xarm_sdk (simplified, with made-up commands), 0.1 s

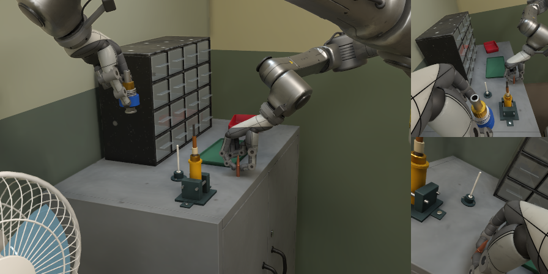R 536 13 919, 0 21 -98, 97 22 5, 0, tips 18 39 122, 19 63 124, 7 49 67, -11 46 60. L 575 343 1164, -33 -22 -92, -54 84 0, 19, tips 15 -27 134, 17 -74 135, 7 -49 68, -11 -47 60. Base. Camera -66 1000 1364, 55 -78 -30, -82 -57 -2
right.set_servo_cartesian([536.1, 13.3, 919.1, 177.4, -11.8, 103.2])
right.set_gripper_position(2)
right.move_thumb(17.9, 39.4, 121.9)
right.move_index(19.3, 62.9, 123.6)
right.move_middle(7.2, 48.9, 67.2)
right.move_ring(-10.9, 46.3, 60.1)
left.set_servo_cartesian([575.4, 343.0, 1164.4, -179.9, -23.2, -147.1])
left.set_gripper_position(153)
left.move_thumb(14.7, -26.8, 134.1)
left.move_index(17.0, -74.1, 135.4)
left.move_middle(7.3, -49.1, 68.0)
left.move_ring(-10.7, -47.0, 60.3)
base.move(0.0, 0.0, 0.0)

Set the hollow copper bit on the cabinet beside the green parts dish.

right.set_servo_cartesian([536.2, 13.1, 919.4, 177.4, -11.8, 103.2])
right.set_gripper_position(54)
right.move_thumb(16.9, 33.4, 121.9)
right.move_index(18.3, 68.4, 123.7)
right.move_middle(7.2, 48.4, 69.7)
right.move_ring(-10.9, 45.3, 62.0)
left.set_servo_cartesian([575.4, 343.1, 1164.6, -179.9, -23.2, -147.1])
left.set_gripper_position(34)
left.move_thumb(16.6, -49.6, 127.2)
left.move_index(20.1, -51.6, 128.7)
left.move_middle(7.3, -48.7, 67.5)
left.move_ring(-10.7, -46.3, 60.6)
